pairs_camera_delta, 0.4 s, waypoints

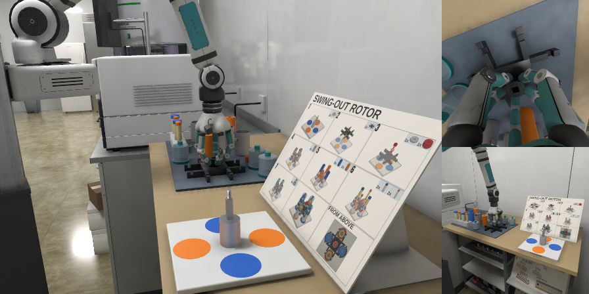R -21 38 1084, 3 96 27, -50 -22 84, 28, tips 0 -22 146, 22 -6 146, 13 18 146, -13 17 146, -22 -7 146. Base. Camera 376, -3 -96 -27

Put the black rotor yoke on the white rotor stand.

position x=+2 y=-35 z=-56 rotation rx=+0.0 ry=+0.1 rz=-0.1 grip=-16 thumb thumb_x=+0 thumb_y=+25 thumb_z=-15 index index_x=-32 index_y=+10 index_z=-23 middle middle_x=-21 middle_y=-28 middle_z=-24 ring ring_x=+20 ring_y=-27 ring_z=-23 little little_x=+33 little_y=+11 little_z=-23 | base forward=+0 left=+0 turn_left=+0.0
